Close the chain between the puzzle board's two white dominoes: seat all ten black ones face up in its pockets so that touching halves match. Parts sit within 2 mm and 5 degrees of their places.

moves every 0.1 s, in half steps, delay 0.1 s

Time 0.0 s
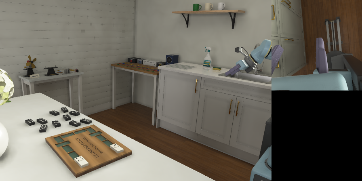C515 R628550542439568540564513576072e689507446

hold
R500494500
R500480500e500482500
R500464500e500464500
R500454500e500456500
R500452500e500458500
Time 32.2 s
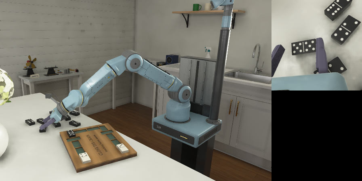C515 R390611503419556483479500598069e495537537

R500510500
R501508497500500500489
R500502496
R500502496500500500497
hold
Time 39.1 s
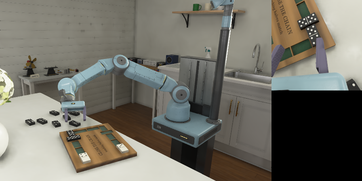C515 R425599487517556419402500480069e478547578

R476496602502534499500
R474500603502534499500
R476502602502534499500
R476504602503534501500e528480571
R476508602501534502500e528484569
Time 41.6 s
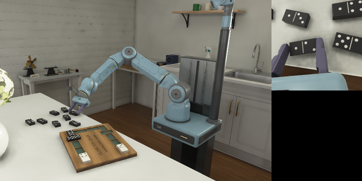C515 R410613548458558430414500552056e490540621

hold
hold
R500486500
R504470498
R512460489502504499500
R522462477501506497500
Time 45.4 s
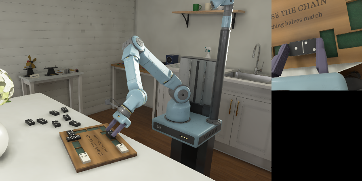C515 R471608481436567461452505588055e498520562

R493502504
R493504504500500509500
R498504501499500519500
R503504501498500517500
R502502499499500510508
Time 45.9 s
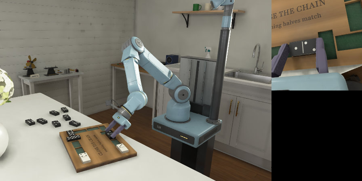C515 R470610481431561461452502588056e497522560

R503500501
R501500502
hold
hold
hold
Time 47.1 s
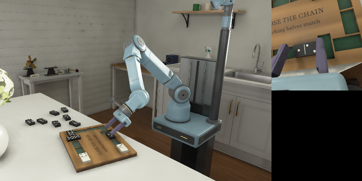C515 R469604483427559465457500590045e500518561

R445476541500538500500
R433482553500548500500e511490494
R425488559500554500500e501500490
R424494562500556500500e497508486
R424498562500556500500e490514482
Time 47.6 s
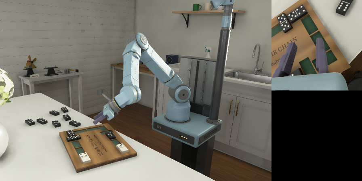C515 R453600496419559495494501600041e503516560

R424504562500558500500e484522479
R430510559500556500500e479530478
R437516552500548500500
R449520544500540500500
R463520532501530502500
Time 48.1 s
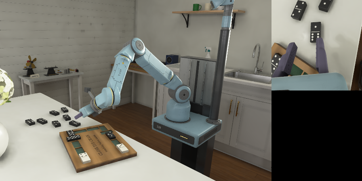C515 R434602511427559534543501590041e498522555

R477520520501520502500
R490512510
R496510505500502500500
hold
hold
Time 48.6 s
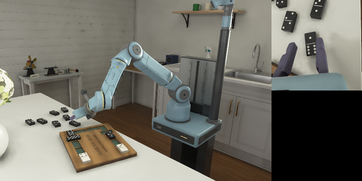C515 R430606515431558543554501584041e495527552

hold
R493516504e487514505
R483532507
R485534506
R496524502500500500490
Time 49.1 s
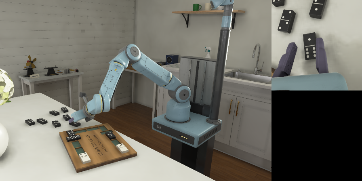C515 R427611516431558543554501584041e492531552

R501514497
R499508498499500498486
R499502498
R498500496500500500497
hold
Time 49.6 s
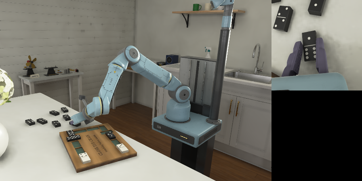C515 R427613516432559543554501584028e492532551

hold
hold
R498484501
R500468500
R507460496500492500500
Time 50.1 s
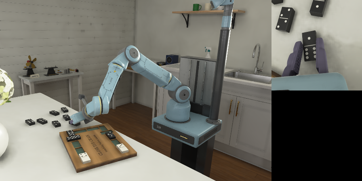C515 R427611515432559543554501584027e492532551

R512462489498484501500e513470525
R520472482497472499500e511470533
R527484474496460500500e512470539
R533488468496452500500e512470543
R536486466495448498500e512472551
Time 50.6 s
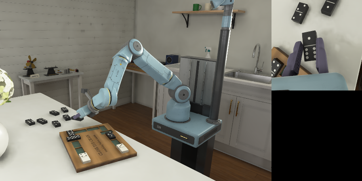C515 R432603511423559523531503595027e496524558

R540488465495446498500e508476553
R542492464495444498500e505482554
R543498463495444496500e500490555
R543502465495446496500e495500553
R537508468496450497500e487508548
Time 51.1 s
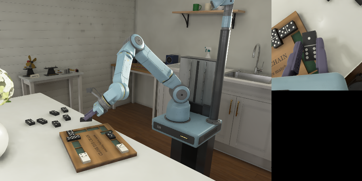C515 R443601501424561481481507598027e498518572

R531512474496458497500e483514539
R523514480498470496500e483516527
R517514489498482496500e486516517
R506512494499492498500
R501508497500496500500
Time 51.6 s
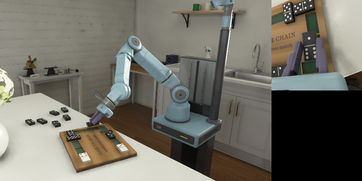C515 R450604496434562458454510588027e494521580

hold
hold
hold
R501504502
R500510504499498498500
R499516503
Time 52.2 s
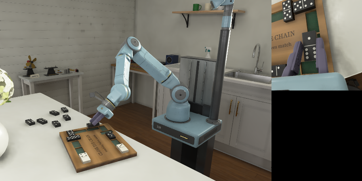C515 R450605496435562457453510587027e493522581

R500518500
R502516499
R500510500
R495504503
R490502503501500502500
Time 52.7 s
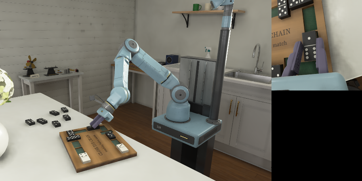C515 R450609496435563457452511587027e491525581

R495504503505500509500
R500506500509502516500
R502506499509502513500
R502502499507500508508
hold
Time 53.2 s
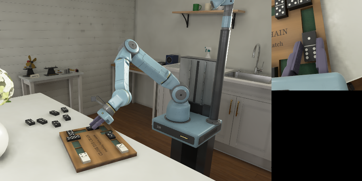C515 R449610496430559460452502588028e490526578

R500500500
hold
hold
R500486500
R497472504500502500505
R489466513500508500500
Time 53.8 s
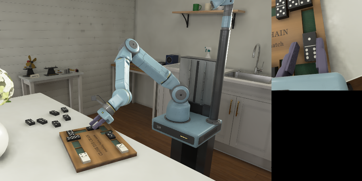C515 R449608496429559461452501588036e491525578

R474470523500514500500
R453474539500524500500e513484507
R435476556500536500500e509488504
R422482570500544500500e506492499
R418486575499546503500e502500495
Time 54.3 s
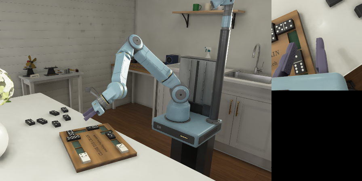C515 R437600507422559478473501596041e496519579

R414490576499548503500e495508491
R412494577500550500500e488516491
R415498578500548500500e480522488
R416504580501548502500e474530487
R417508577501548502500e468540483
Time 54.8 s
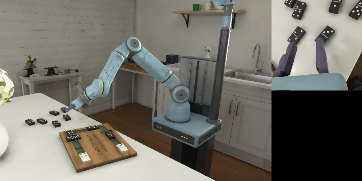C515 R414599528420558514518501598041e494522577

R418514575500548500500e463550482
R428518569500544500500e464554483
R442522557501536502500e466554484
R458522539501526502500
R472520524500516500500
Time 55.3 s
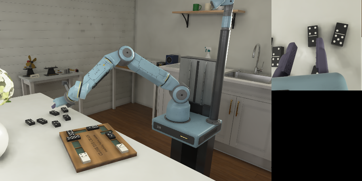C515 R395603546431558544554501584041e485534573

R486514512500508500500
R496508505
hold
R500502500
hold
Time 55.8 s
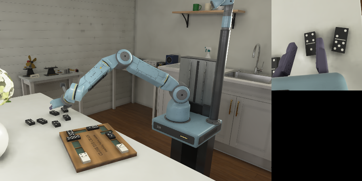C515 R393606549434558548559501581041e482539572

hold
R489518506503500501500
R481532508
R485534506502500499500
R496522500500500500490
R499514498
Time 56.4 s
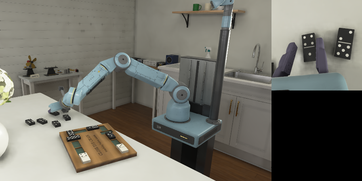C515 R390612550434557549559499581041e480544571

R499506498500500500486
R499502498
R498500496
hold
hold
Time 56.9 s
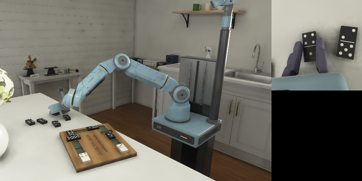C515 R390613549434557549559500581028e479545570

hold
R500484500
R503468496500498500500
R510458485500492500500
R520460471498484501500e517464514
R537468450496474500500e521458518
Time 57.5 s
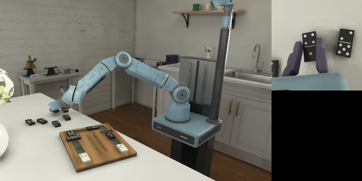C515 R391607548432557547557500582028e481541571

R550478436496466500500e527454515
R560482422497458499500e529454511
R564482413497454499500e527456512
R569484410495452498500e526462513
R569490410495452498500e520472512
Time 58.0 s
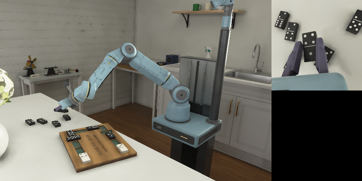C515 R404601529421558520526503596028e488529575

R569496410495452498500e515482510
R569498410495452496500e508488510
R571504409495450496500e502496508
R572508411495452496500e496504505
R564514422495458496500e490512503
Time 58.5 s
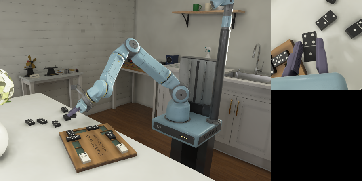C515 R423599505422560481481507598028e492524577

R551516435496464497500e487518500
R538518452499474498500e486520499
R524518469499484498500e487518498
R512514484497492499500e490512499
R503510494497496499500e494508501
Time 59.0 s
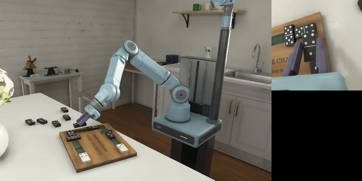C515 R436603489432561458454510588028e489528577

Re496504502
hold
hold
hold
R498504501502500499500
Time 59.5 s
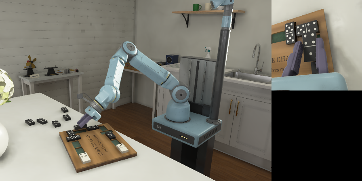C515 R436605488433561456453511587028e488529577

R499510503
R500516500
R500518500
R502514499
R501510502
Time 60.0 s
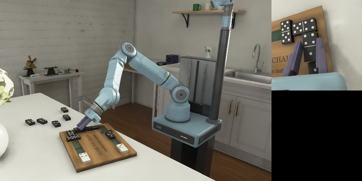C515 R436608488434561457453510588028e487531576

R495506503
R490502503501500502500
R494502501507500508500
R498504501510500515497
R500506500509500513500
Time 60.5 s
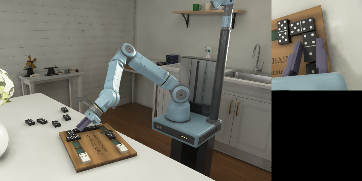C515 R436609489430559459452504588028e486532575

R502504499505500509510
R500500500502500504508
R499500503
hold
hold
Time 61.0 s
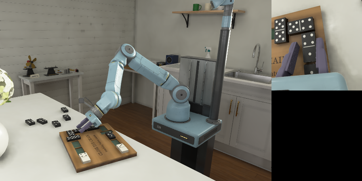C515 R436610489428558461452500588036e486532574

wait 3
R500484500
R498470501500502500505
R493468513500508500500e516478505
R484472529500518500500e516478505
R471474555500532500500e520474503
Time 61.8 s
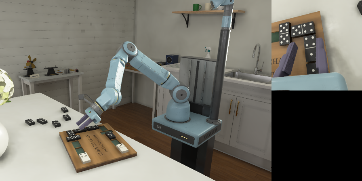C515 R435605491427558464456500590041e490527575

R462476576501544502500e522472499
R454482596500556500500e520476496
R452486604500562500500e516482491
R448490608500564500500e509490488
R449496607500564500500e500502487
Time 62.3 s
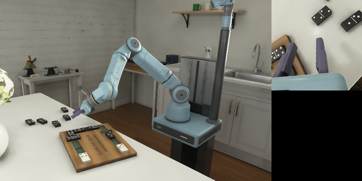C515 R425599512418557496496500600041e494522574

R450500609501566502500e492510486
R452504608501566502500e486520487
R452510608500566500500e479528486
R456516604500562500500e474536489
R462518594500556500500e470542491
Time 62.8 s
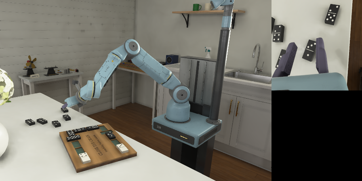C515 R412600541431557544554501584041e491526571

R468522579502548499500e470544491
R478522555502534499500e476538493
R485520535500522500500
R492514518501512502500
R497510506
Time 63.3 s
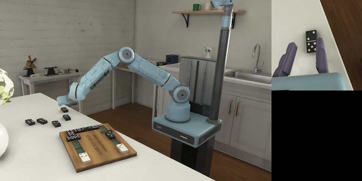C515 R404605559453557567582500558041e485536569

R500504500500500500500
hold
R500500500
hold
R498504501
R492516507
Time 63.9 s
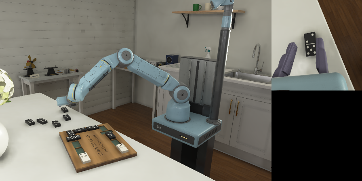C515 R404606560454557568583500556041e484537569

R488530511
R491532509
R496524502500500500490
R499512498
R497504499500500500486
